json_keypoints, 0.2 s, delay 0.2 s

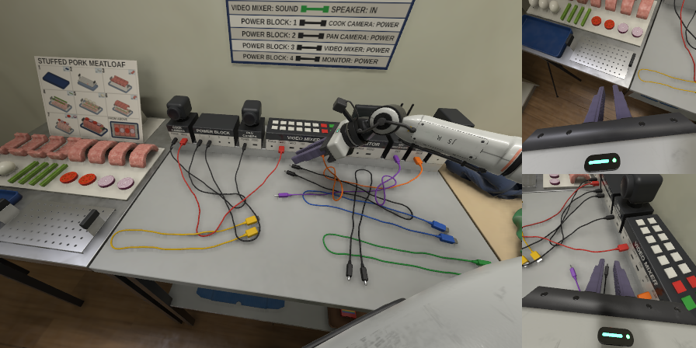R 562 -321 87, 56 44 -71, 62 -79 0, 22. L 451 360 166, 50 0 -87, 0 -100 0, 20. Base. Head -22 45. Camera 145 -30 504, 66 -26 -71, -37 -93 0
{"right": {"points": [495.2, -374.0, 171.8, 549.0, -304.9, 87.1, 574.7, -337.8, 87.0]}, "left": {"points": [391.3, 359.7, 270.1, 451.4, 339.8, 166.3, 451.5, 379.4, 166.3]}, "base": [0.0, 0.0, 0.000], "head": [-0.377, 0.784]}

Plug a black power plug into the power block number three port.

{"right": {"points": [503.9, -366.4, 132.4, 558.3, -297.9, 47.7, 583.7, -331.0, 47.5]}, "left": {"points": [391.8, 359.5, 269.9, 451.8, 339.7, 166.0, 452.0, 379.3, 166.1]}, "base": [0.2, -0.1, 0.001], "head": [-0.375, 0.784]}
